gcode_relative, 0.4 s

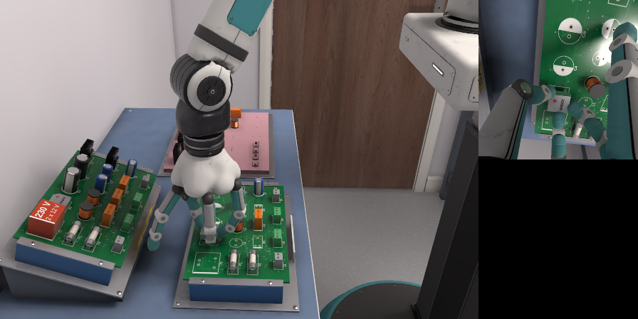R 538 281 50, 0 1 -100, -71 70 1, 24, tips 0 -19 146, 99 -32 140, 12 16 146, -11 17 146, -89 -29 145. Base. Camera 455 846 516, 5 -86 -51, -100 -5 -1

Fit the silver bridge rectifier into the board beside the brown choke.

G91 G1 X1.0 Y0.0 Z-1.9 A-0.5 B0.2 C-0.5 S9.0
M100 (middle) -1.4 0.1 1.0
